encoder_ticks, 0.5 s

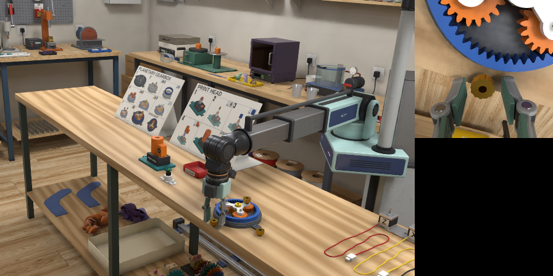R joints -52 90 192 192 0 -90 -14, 569 665 24, 0 0 -100, -92 40 0, 38. Torso joints 613. Base. Camera 504 1917 707, 8 -94 -32, -99 -10 5
1456,3071,192,192,2047,1023,1885,38,613,0,0,2048

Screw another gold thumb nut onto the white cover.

1456,3071,192,192,2047,1023,1885,0,613,0,0,2048
